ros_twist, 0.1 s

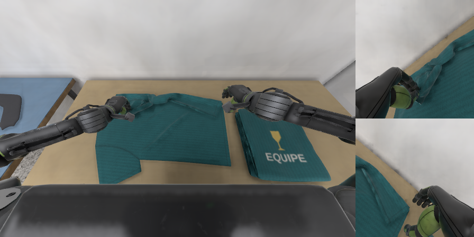R 432 -218 140, 25 1 -97, 97 8 25, 55, tips 15 12 124, 21 82 125, 4 82 125, -12 83 122, -28 85 109. L 433 244 79, 26 0 -96, -96 0 -26, 0, tips 17 -49 121, 20 -58 127, 5 -52 124, -12 -48 122, -28 -51 110. Base. Head 0 57. Camera 91 0 548, 54 0 -84, 0 -100 0

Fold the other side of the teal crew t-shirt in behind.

right_twist: {linear: {x: 0.000, y: 0.000, z: 0.000}, angular: {x: 0.00, y: 0.00, z: 0.00}}
right_gripper: {position: 0.056}
right_thumb: {thumb_x: 0.000, thumb_y: 0.000, thumb_z: 0.000}
right_index: {index_x: 0.000, index_y: 0.000, index_z: 0.000}
right_middle: {middle_x: 0.000, middle_y: 0.000, middle_z: 0.000}
right_ring: {ring_x: 0.000, ring_y: 0.000, ring_z: 0.000}
right_little: {little_x: 0.000, little_y: 0.000, little_z: 0.000}
left_twist: {linear: {x: -0.023, y: 0.012, z: -0.063}, angular: {x: 0.01, y: 0.03, z: 0.00}}
left_gripper: {position: 0.000}
left_thumb: {thumb_x: 0.000, thumb_y: 0.000, thumb_z: 0.000}
left_index: {index_x: 0.000, index_y: 0.000, index_z: 0.000}
left_middle: {middle_x: 0.000, middle_y: 0.000, middle_z: 0.000}
left_ring: {ring_x: 0.000, ring_y: 0.000, ring_z: 0.000}
left_little: {little_x: 0.000, little_y: 0.000, little_z: 0.000}
cmd_vel: {linear: {x: 0.000, y: 0.000}, angular: {z: 0.00}}
head: {pan: 0.00, tilt: 0.00}
